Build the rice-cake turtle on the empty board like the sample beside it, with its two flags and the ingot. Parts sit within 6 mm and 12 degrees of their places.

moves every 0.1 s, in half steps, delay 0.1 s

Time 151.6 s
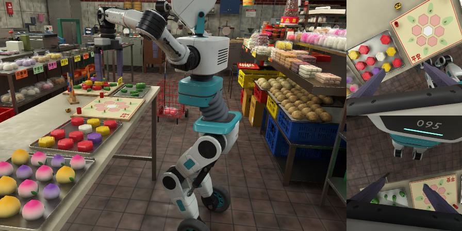C519 R482552646500600500456500410128e518497711 L429565551500600500544500590128e480506496

hold
R500496500 L500496500
R500484500e500484500 L500484500e500484500
R500466500e500466500 L500468500e500466500
R500454500e500456500 L500454500e500456500
R500446500e501454497 L500446500e501452502
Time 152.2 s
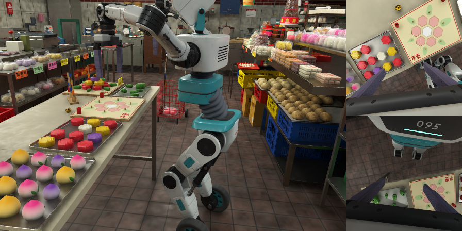C519 R482545646500600500456500410128e518491710 L429559551500600500544500590128e480500496

R500452500e501456497 L500452500e501454502
R500458500e500458500 L500458500e500458500
R500460500e500460500 L500460500e500460500
R500462500e500460500 L500460500e500460500
R500462500e500460500 L500460500e500460500
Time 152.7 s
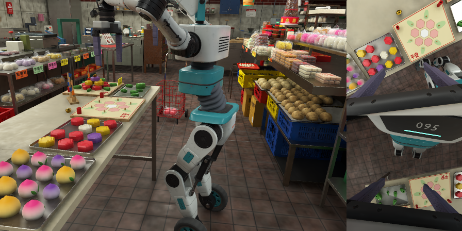C519 R481533646500600500456500410128e518479710 L429546551500600500544500590128e480488496

R500464500e498462501 L500464500e499462498
R500474500e497466503 L500476500e498468496
hold
hold
L500500500
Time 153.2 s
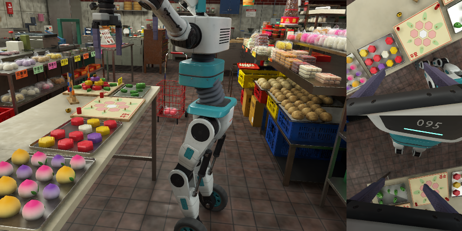C519 R482528646500600500456500410128e518473711 L429541551500600500544500590128e480482496

hold
hold
hold
B500500503
B500500509
B500500516
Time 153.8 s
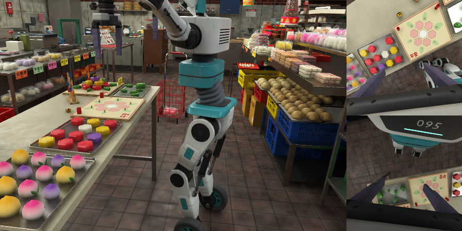C519 R481527646500600500457500410128e517473710 L429541550500600500543500590128e481482495

B500500521
B500500527
B500500533
L501500497 B500500539
B500500544
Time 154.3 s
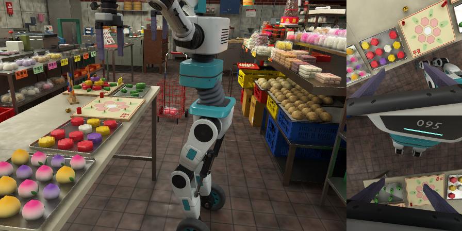C519 R478527639500600500466500406128e505473706 L436541539500600500534500594128e494482488

R499500498 B500500548
B500500553
B500500558
B500500563
B500500567
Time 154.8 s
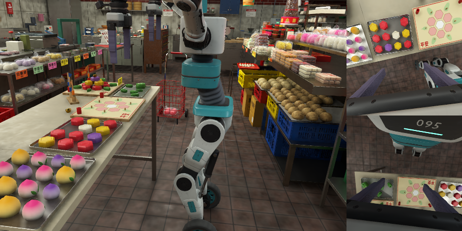C519 R473527624500600500485500401128e485473695 L452541518500600500514500599128e520482480

B500500570
B500500573
B500500576
L502500499 B500500579
B500500581
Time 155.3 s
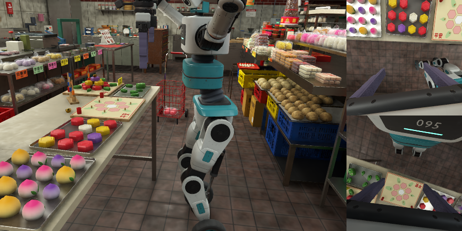C519 R471527603500600500513500401128e463473674 L480541495500600500487500599128e557483477

B500500582
B500500584
B500500585
R502500499 B500500585
B500500584
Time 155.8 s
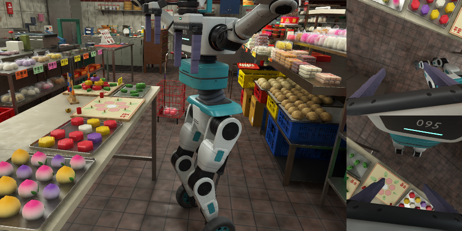C519 R476527579500600500544500410128e446473644 L518541479500600500456500590128e597483487

B500500584
B500500584
B500500583
B500500580
B500500578
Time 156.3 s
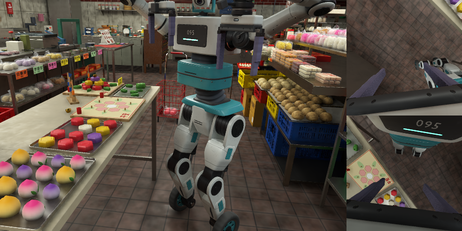C519 R488527558500600500570500428128e439473611 L560541477499600500430500572128e632483508

B500500576
B500500573
B500500569
B500500565
B500500561
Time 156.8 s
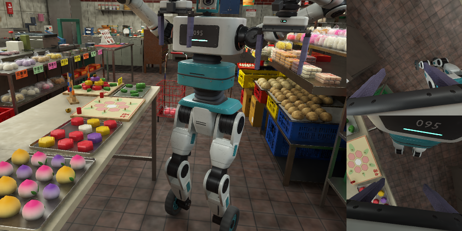C519 R504527544500600500587500450128e442473582 L595541485500600500413500550128e655483535

B500500557
B500500553
B500500548
B500500542
R498500501 L497498499 B500500537
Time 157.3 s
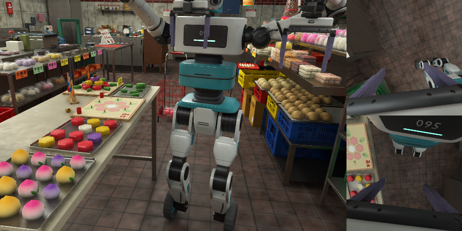C519 R517527536500600500595500469128e449473562 L619541498500600500405500531128e667483557

B500500532
B500500526
B500500520
B500500514
L499502498 B500500508
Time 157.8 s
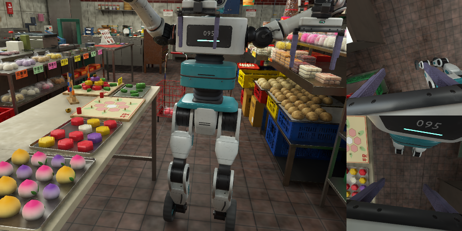C519 R524527534500600500598500479128e453473553 L629541505500600500402500521128e671482568

B502500502
B508500500
R497500499 B519500500
R498500496 L499500498 B530500500
B540500500
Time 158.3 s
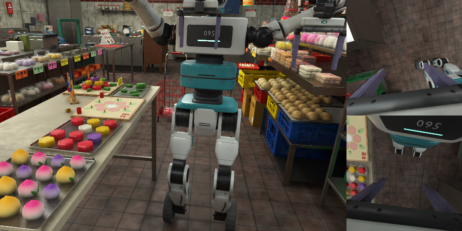C519 R524527529500600499598500479128e452473546 L629541501500600499402500520128e669482562

B549500500
B556500500
B561500500
B565500500
B566500500
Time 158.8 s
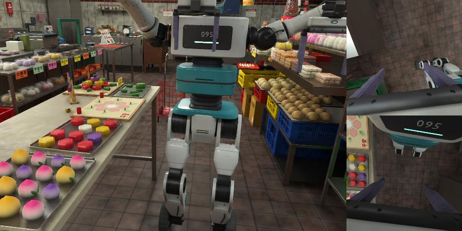C519 R518527500500600500598500479128e445473515 L623541472500600500402500520128e663482531

B565500500
L500500500 B562500500
B558500500
B552500500
B544500500
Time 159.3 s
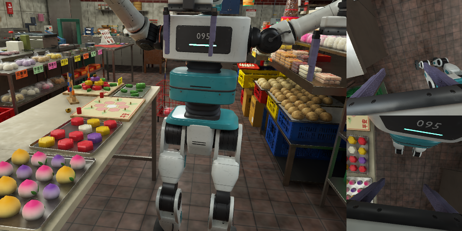C519 R511527466500600500598500479128e439473483 L616541439500600500402500520128e656482499

B535500500
B524500500
B513500500
B504500498
B500500491
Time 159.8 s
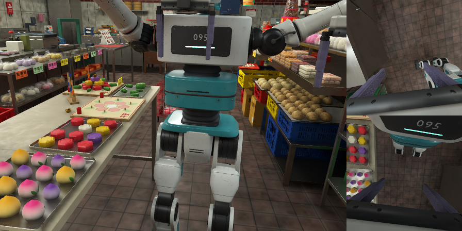C519 R508527452500600500598500479128e436473472 L613541424500600500402500520128e653482487

B499500482
B500500471
R497500499 L497500497 B500500461
B501500453
R498500501 B501500445
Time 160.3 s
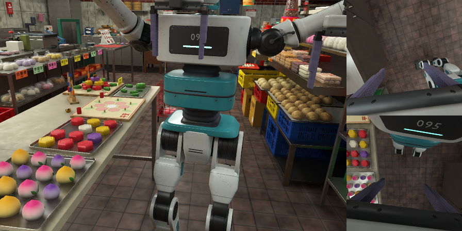C519 R500527455500600500595500470128e430473484 L602541417500600500405500530128e648482473

B500500438
B500500432
B500500427
B500500423
B500500421
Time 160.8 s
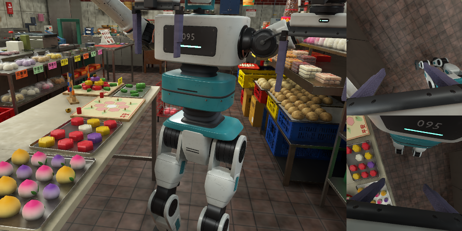C519 R484527465500600500585500447128e423473511 L572541402500600500415500553128e630482444

L498500501 B500500420
B500500421
B500500423
B500500427
B500500431
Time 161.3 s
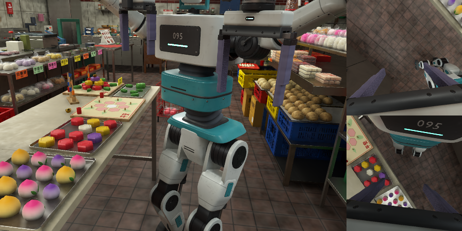C519 R468527481500600500565500424128e423473543 L534541395500600500435500576128e601481418

B500500436
L502500499 B500500443
B500500452
B500500460
B500500469
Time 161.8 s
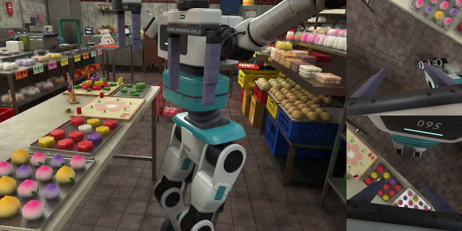C519 R460527496500600500547500412128e429473565 L506541398500600500453500588128e578482406

B500500479
L502500499 B500500490
R501500497 L504500498
hold
hold
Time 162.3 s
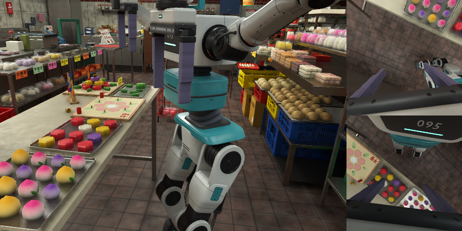C519 R458527499500600500542500409128e431473568 L499541399500600500457500591128e574482404

hold
R496504502500500500460
R485520506500502500460
R469540513500506500460
R452562520500512500460
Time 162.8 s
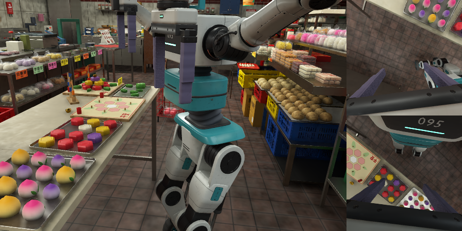C519 R456530500500600500541500409105e428476570 L499541399500600500457500591128e574482404

R438576524500516500468
R432584529500518500500e476544545
R430590530500520500500e478546546
R428592530500522500500e481550543
R427592529500524500500e483550542
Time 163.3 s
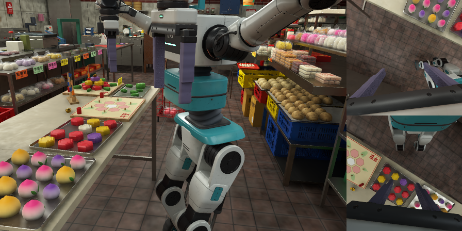C519 R439552507501600500526500403062e422489582 L499541399500600500457500591128e574482404

R426592529501526502500e486548539
R426592529501526502500e488550533
R427594529501524502500e491548530
R431596527498522501500e493548525
R438598524498522501500e494546516
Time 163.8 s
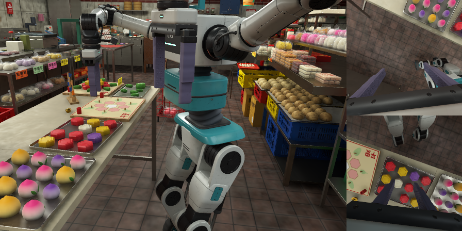C519 R419578515501600500503500400062e419502590 L499541399500600500457500591128e574482404

R447598523501522502500
R460592517501518502500
R472582512499512503500
R483568507499508503500
R493552503498506501500
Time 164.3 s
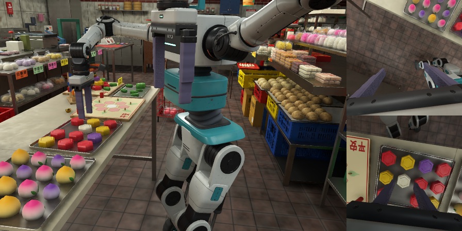C519 R407603520500600500487500401062e417514591 L499541399500600500457500591128e574482404

R498530501500504500500
hold
hold
hold
hold
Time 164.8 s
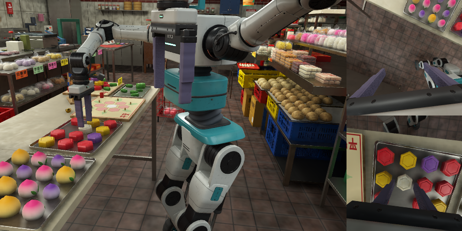C519 R407609520500600500484500401062e417516590 L499541399500600500457500591128e574482404

R497518499500502500500
R497536499
R498538501500502500500
R497530499
R500518500
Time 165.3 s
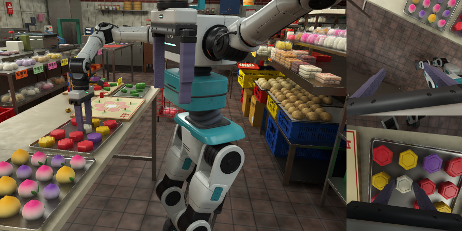C519 R406616520500600500483500401062e417519589 L499541399500600500457500591128e574482404

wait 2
R500498500500500500497
hold
R500500500
R500500500500500500497
hold
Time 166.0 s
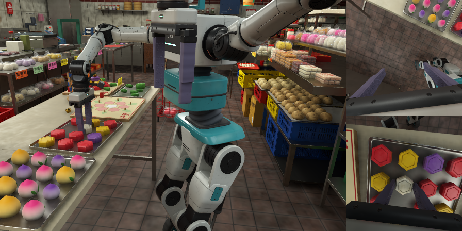C519 R406616520500600500483500401056e417520589 L499541399500600500457500591128e574482404

R500500500500500500497
hold
R500500500500500500497
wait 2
R500496500
R500472500500500500497
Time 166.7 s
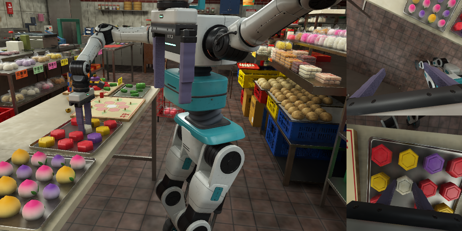C519 R406616520500600500483500401052e417519589 L499541399500600500457500591128e574482404

R501446506500502500500e504466514
R504434535500506500500
R509436568500510500500
R514452599500516500497
R514474616500518500500
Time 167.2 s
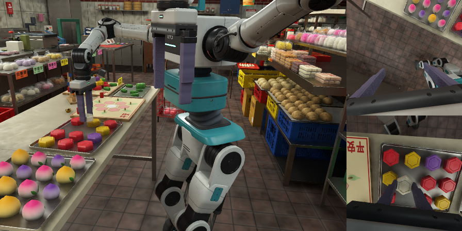C519 R407602530500600499477499403049e422512605 L499541399500600500457500591128e574482404

R516488624502520499500
R516494626501522497500
R516494624500522500497e585514603
R516496626502522499500
R514496625502522499500
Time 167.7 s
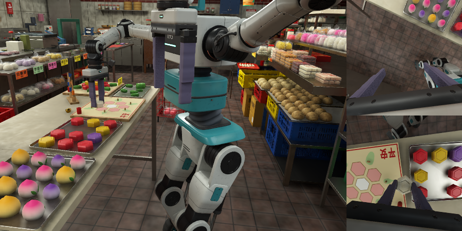C519 R411599564499600499458499409047e443515635 L499541399500600500457500591128e574482404

R514496625502520499500
R513498618502518499500
R514504609502516499500
R511514593502514499497
R506524571502510499500e555518516
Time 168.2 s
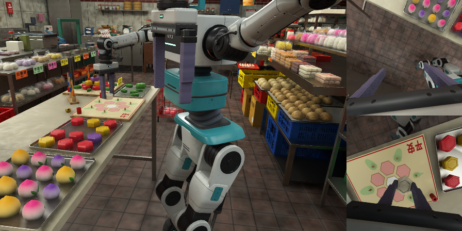C519 R415599596500600499443499418046e471523649 L499541399500600500457500591128e574482404

R504532540e524514505
R499534513e503502501
R501522502
hold
hold
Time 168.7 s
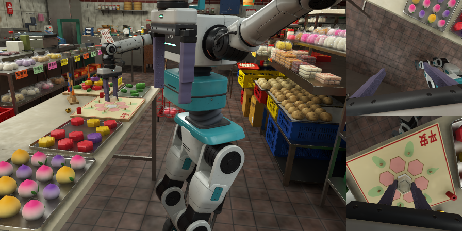C519 R416606603500600500441500419045e473525650 L499541399500600500457500591128e574482404

hold
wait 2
R498518501
R496536502
R499536503
R500524500
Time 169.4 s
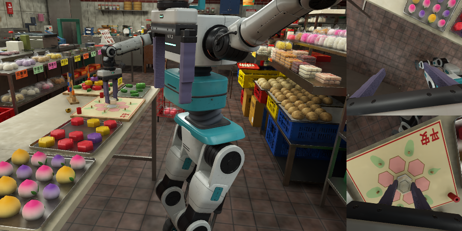C519 R416611603500600500441500419045e472524649 L499541399500600500457500591128e574482404

R500512500
hold
hold
R500500500500502500517
hold
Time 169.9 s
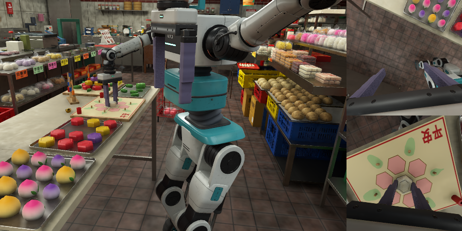C519 R416613603500600500440500420045e471524649 L499541399500600500457500591128e574482404

hold
hold
hold
hold
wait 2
R499472498
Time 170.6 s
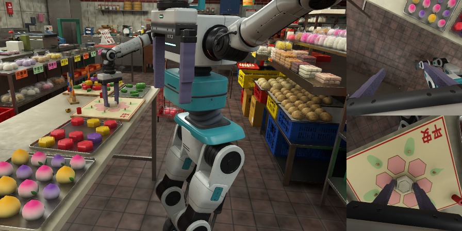C519 R416613603500600500440500420062e471524649 L499541399500600500457500591128e574482404

R497446488500502500500
R493450447500506500500
R488470405500512500500
R484488381500518500500
R485502372500520500500
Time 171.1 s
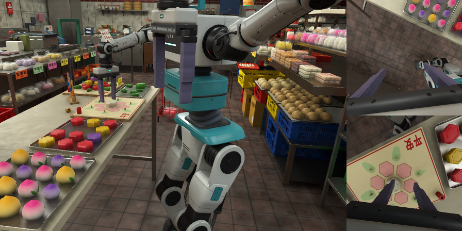C519 R413603585500600500433500425062e458520644 L499541399500600500457500591128e574482404

R486508369500522500500e381466418
R483508368500524500500e387466407
R481506369498526501500e400474397
R481508369498526501500e413484387
R481508369498526501500
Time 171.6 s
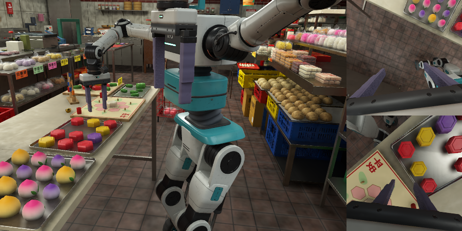C519 R409605550500600501419500442062e428513617 L499541399500600500457500591128e574482404

R481508369498524501500
R483506368498522501500
R483508373498522501500
R484508385498518501500
R486506400498514501500
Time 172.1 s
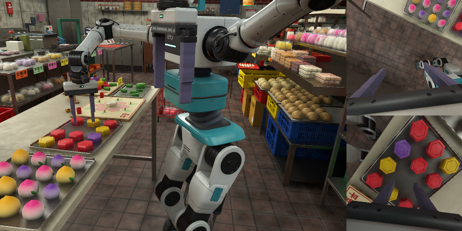C519 R405608515500600501408501460062e416515584 L499541399500600500457500591128e574483404

R488504420498510501500e495506426
R491504439496506502500e499502446
R494502466
hold
R498500501500500500500
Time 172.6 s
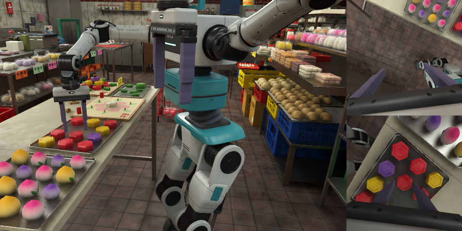C519 R403608501500600500406500465062e416516571 L499541399500600500457500591128e574482404

hold
hold
R499518503500502500500
R499536503
R498540501
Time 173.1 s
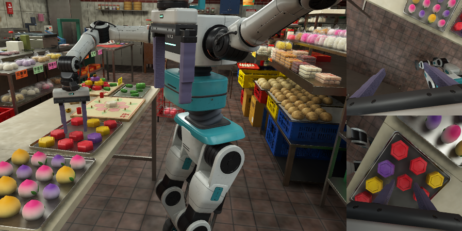C519 R403612502500600500406500466062e416518571 L499541399500600500457500591128e574482404

R499530498
R500516500
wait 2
R500500500
R500500500500500500497
hold
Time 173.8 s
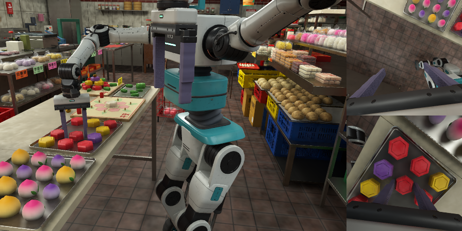C519 R403616502500600500406500466062e416520570 L499541399500600500457500591128e574482404

hold
hold
R500500500500500500497
hold
R500500500500500500497
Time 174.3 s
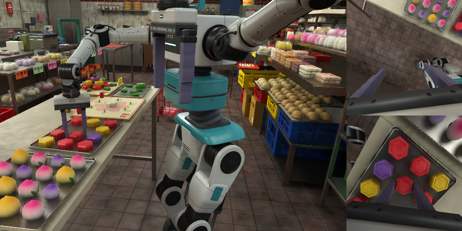C519 R403616502500600500406500466056e416520570 L499541399500600500457500591128e574482404

hold
R500500500500500500497
hold
R500496500
R501472502500502500497
R503446512
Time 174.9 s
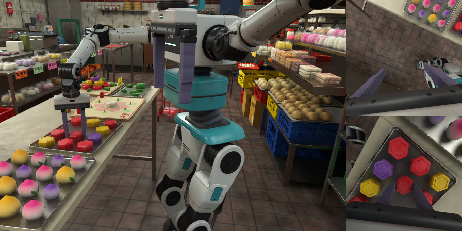C519 R403616502500600500406500466051e416519571 L499541399500600500457500591128e574482404

R511444547500504500500
R518456588500508500497
R522472614500512500500
R526484624500514500500
R528490627502514499497e538486625
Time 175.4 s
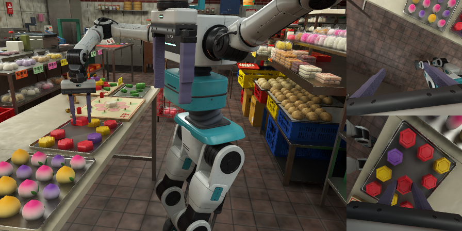C519 R407604522499600499404499473048e419512596 L499541399500600500457500591128e574482404

R526492628501514497500e550494622
R528492627501516497500e562506621
R529492629502518499500e577514619
R526492628502518499497e592518615
R526492628502516499500e605526605
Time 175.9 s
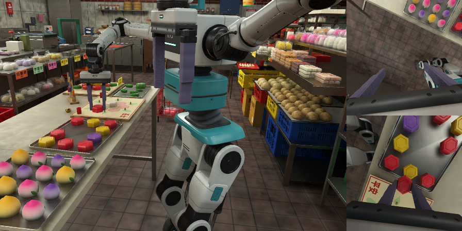C519 R414601556499600499401499488046e438514629 L499541399500600500457500591128e574482404

R526492628502516499500
R527492630502516499500
R527492630502516499500
R526492628504514498500
R525496624504512498500
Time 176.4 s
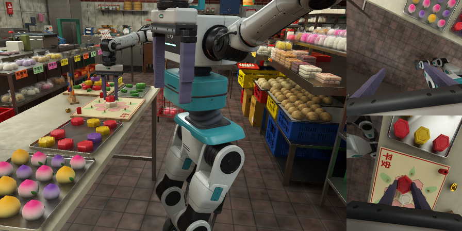C519 R421599591499600498400499503045e473525650 L499541399500600500457500591128e574482404

R522502614502512499500e606532514
R519512596502510499500e582528504
R514522574502506499500
R508532544502504499500
R503534516
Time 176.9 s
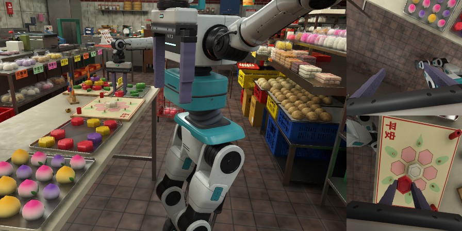C519 R426602616499600499401500511045e494531652 L499541399500600500457500591128e574482404

R499520503
R500506500
hold
hold
R496518502
R494536502
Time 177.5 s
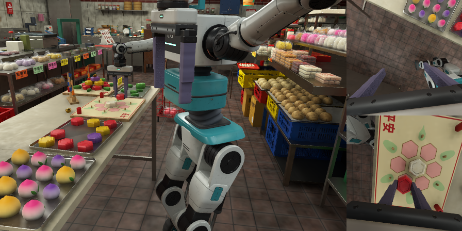C519 R426606617499600499401500512045e493530652 L499541399500600500457500591128e574482404

R496534502e491502499
R500522500e497506499
R500512500
R500504500
hold
